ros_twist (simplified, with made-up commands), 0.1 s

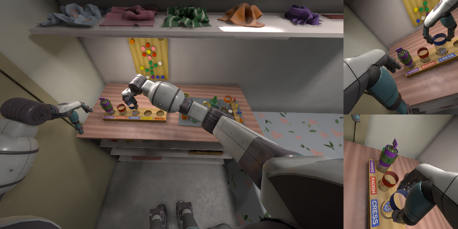R 713 188 131, 0 0 -100, 71 71 0, 50, tips 22 22 153, 33 92 154, 9 92 155. L 551 414 220, 0 0 -100, -100 0 0, 119, tips 21 14 152, 34 -130 154, 9 -130 154. Base. Head -8 53. Camera 122 -11 746, 60 -9 -80, -15 -99 0

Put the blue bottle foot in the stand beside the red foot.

right_twist: {linear: {x: 0.000, y: 0.000, z: -0.020}, angular: {x: 0.00, y: 0.00, z: 0.00}}
right_gripper: {position: 0.036}
right_thumb: {thumb_x: 0.000, thumb_y: 0.000, thumb_z: 0.000}
right_index: {index_x: 0.000, index_y: 0.000, index_z: 0.000}
right_middle: {middle_x: 0.000, middle_y: 0.000, middle_z: 0.000}
left_twist: {linear: {x: 0.000, y: 0.000, z: 0.000}, angular: {x: 0.00, y: 0.00, z: 0.00}}
left_gripper: {position: 0.119}
left_thumb: {thumb_x: 0.000, thumb_y: 0.000, thumb_z: 0.000}
left_index: {index_x: 0.000, index_y: 0.000, index_z: 0.000}
left_middle: {middle_x: 0.000, middle_y: 0.000, middle_z: 0.000}
cmd_vel: {linear: {x: 0.000, y: 0.000}, angular: {z: 0.00}}
head: {pan: 0.00, tilt: 0.00}
